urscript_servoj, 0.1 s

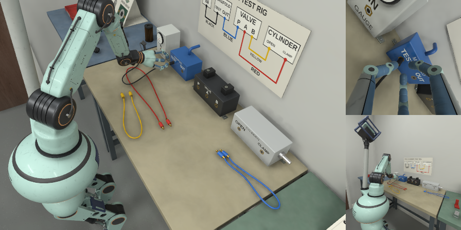R joints -42 43 109 47 -51 38, 551 345 77, 90 9 -42, 29 -85 44, 27, tips 0 -22 146, 19 11 146, -18 11 146. Torso joints 280. Base. Camera 62 -747 924, 31 61 -73, 90 -43 2
servoj([-0.7360, 0.7470, 1.8960, 0.8243, -0.8980, 0.6714])
rq_move(207)
set_thumb([0.000, -0.022, 0.146])
set_index([0.019, 0.011, 0.146])
set_middle([-0.018, 0.011, 0.146])
set_torso([0.280])
set_base([0.000, 0.000, 0.0000])

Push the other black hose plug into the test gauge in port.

servoj([-0.7659, 0.6734, 1.9516, 0.8241, -0.8548, 0.6504])
rq_move(204)
set_index([0.020, 0.011, 0.146])
set_middle([-0.019, 0.011, 0.146])
set_base([0.000, 0.000, -0.0003])
